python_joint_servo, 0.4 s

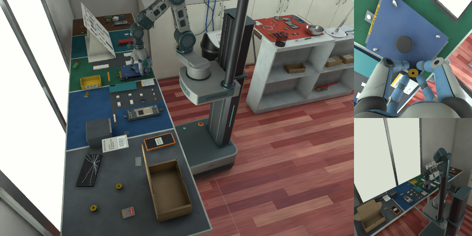R joints 79 -77 5 130 0 46 -166, 378 -169 53, -1 0 -100, -96 27 1, 32, tips 0 -26 157, 26 0 157, 0 26 157, -26 0 157. Torso joints 580. Base. Camera 587 1128 933, -23 -66 -71, -95 33 0
arm.servo_j([1.371, -1.345, 0.083, 2.265, -0.003, 0.801, -2.894])
arm.gripper.move(0.032)
arm.move_thumb(0.000, -0.026, 0.157)
arm.move_index(0.026, 0.000, 0.157)
arm.move_middle(0.000, 0.026, 0.157)
arm.move_ring(-0.026, 0.000, 0.157)
torso.move(0.580)
base.move(0.000, 0.000, 0.000)

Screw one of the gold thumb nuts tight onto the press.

arm.servo_j([1.372, -1.349, 0.076, 2.273, 0.000, 0.791, -2.880])
arm.gripper.move(0.027)
arm.move_thumb(0.000, -0.021, 0.157)
arm.move_index(0.022, 0.000, 0.157)
arm.move_middle(0.000, 0.022, 0.157)
arm.move_ring(-0.023, 0.000, 0.157)
